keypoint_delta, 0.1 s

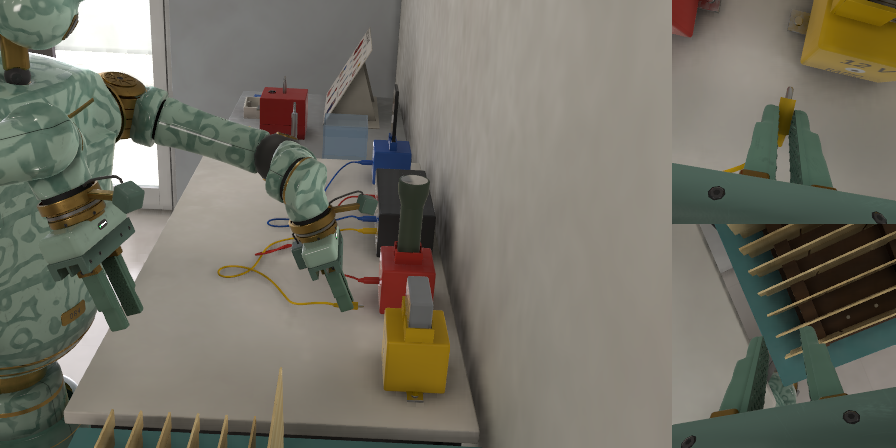R -224 469 788, 37 92 -8, -21 -1 -98, 27. L 39 596 1062, 38 93 -1, -2 0 -100, 11. Base. Camera 683, 2 40 91, 100 -4 0

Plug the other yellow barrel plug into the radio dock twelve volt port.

R500500500 L502507490499499510499499489 B500500500
